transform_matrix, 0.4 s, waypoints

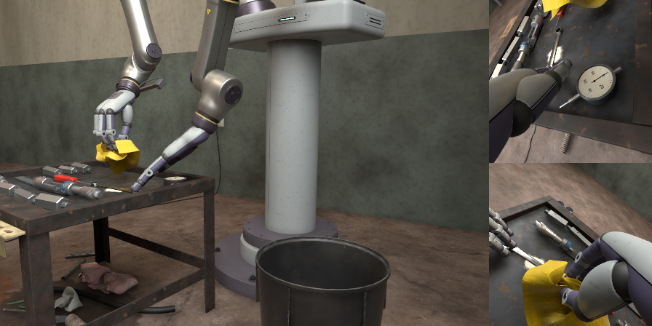R 515 -174 98, 0 8 -100, 96 29 3, 0, tips 18 49 133, 24 66 138, 6 62 137, -13 60 135. L 460 46 7, -10 10 -99, -73 67 14, 34, tips 61 -114 82, 33 -159 106, 5 -171 110, -22 -160 106. Camera 1004 777 211, -70 -70 -15, -70 71 0
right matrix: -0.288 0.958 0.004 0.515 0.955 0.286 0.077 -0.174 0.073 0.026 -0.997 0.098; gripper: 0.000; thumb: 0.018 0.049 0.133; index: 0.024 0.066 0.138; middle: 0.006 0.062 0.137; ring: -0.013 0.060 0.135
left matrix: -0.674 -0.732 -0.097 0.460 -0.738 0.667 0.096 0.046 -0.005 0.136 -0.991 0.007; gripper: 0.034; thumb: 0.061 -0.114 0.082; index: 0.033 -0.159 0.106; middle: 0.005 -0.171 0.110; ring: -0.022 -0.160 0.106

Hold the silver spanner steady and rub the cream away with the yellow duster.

right matrix: -0.234 0.970 0.063 0.572 0.966 0.224 0.128 -0.103 0.110 0.091 -0.990 0.094; gripper: 0.001; thumb: 0.020 0.072 0.121; index: 0.022 0.043 0.128; middle: 0.005 0.052 0.132; ring: -0.013 0.058 0.134
left matrix: -0.672 -0.729 -0.131 0.455 -0.740 0.662 0.119 0.049 0.000 0.177 -0.984 0.003; gripper: 0.019; thumb: 0.062 -0.114 0.082; index: 0.033 -0.158 0.105; middle: 0.005 -0.159 0.123; ring: -0.023 -0.160 0.106
